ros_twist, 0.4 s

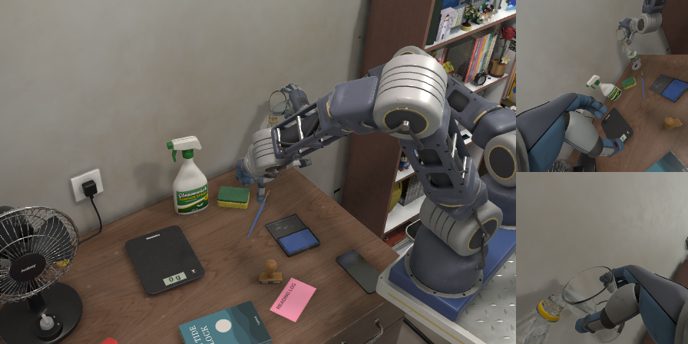R 936 -195 245, 74 -25 -62, 51 -39 77, 70, tips 13 -1 105, 18 81 106, 3 80 105, -11 79 102. L 610 290 390, 0 0 -100, -94 35 0, 48, tips 12 -9 104, 20 -69 105, 6 -69 105, -8 -34 55. Camera -73 1008 1263, 52 -56 -64, -72 -69 2

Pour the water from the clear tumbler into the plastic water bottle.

right_twist: {linear: {x: 0.000, y: 0.001, z: 0.005}, angular: {x: -0.09, y: 0.01, z: 0.00}}
right_gripper: {position: 0.055}
right_thumb: {thumb_x: 0.000, thumb_y: 0.000, thumb_z: 0.000}
right_index: {index_x: 0.000, index_y: 0.000, index_z: 0.000}
right_middle: {middle_x: 0.000, middle_y: 0.000, middle_z: 0.000}
right_ring: {ring_x: 0.000, ring_y: 0.000, ring_z: 0.000}
left_twist: {linear: {x: 0.000, y: 0.000, z: 0.000}, angular: {x: 0.00, y: 0.00, z: 0.00}}
left_gripper: {position: 0.048}
left_thumb: {thumb_x: 0.000, thumb_y: 0.000, thumb_z: 0.000}
left_index: {index_x: 0.000, index_y: 0.000, index_z: 0.000}
left_middle: {middle_x: 0.000, middle_y: 0.000, middle_z: 0.000}
left_ring: {ring_x: 0.000, ring_y: 0.000, ring_z: 0.000}
